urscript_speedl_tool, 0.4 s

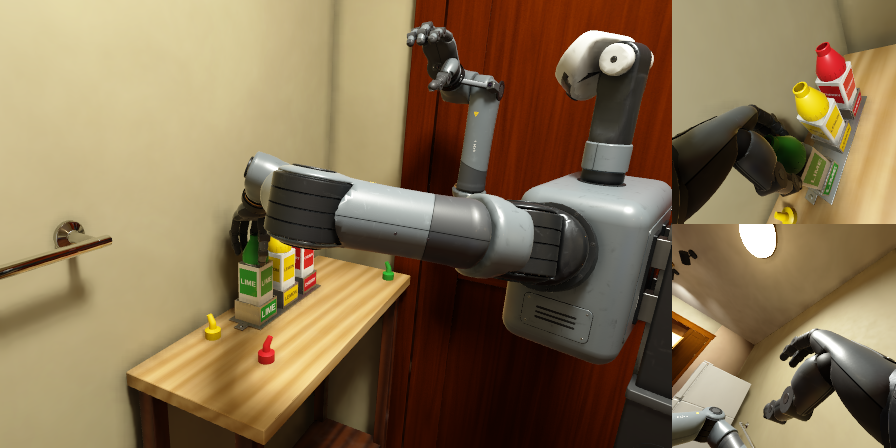R 176 -51 926, -48 32 -82, -27 -94 -21, 68, tips 17 4 124, 27 89 125, 6 89 125, -16 89 121. L -161 359 971, 0 100 -1, 49 -1 -87, 59, tips 16 -9 124, 27 -85 125, 6 -85 125, -15 -78 121. Base. Camera 521, 1 28 96, 100 -4 0

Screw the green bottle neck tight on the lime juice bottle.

speedl(in_tool([0.000, 0.000, 0.000, 0.00, 0.00, 0.00]), a=5) # right
rq_move(72) # right
set_thumb([0.000, 0.000, 0.000]) # right
set_index([0.000, 0.000, 0.000]) # right
set_middle([0.000, 0.000, 0.000]) # right
set_ring([0.000, 0.000, 0.000]) # right
speedl(in_tool([0.001, -0.002, 0.002, -0.01, 0.00, -1.98]), a=5) # left
rq_move(100) # left
set_thumb([0.002, 0.001, 0.000]) # left
set_index([0.000, 0.000, 0.000]) # left
set_middle([0.000, 0.000, 0.000]) # left
set_ring([-0.003, -0.017, 0.000]) # left
set_base([0.000, 0.000, 0.000])
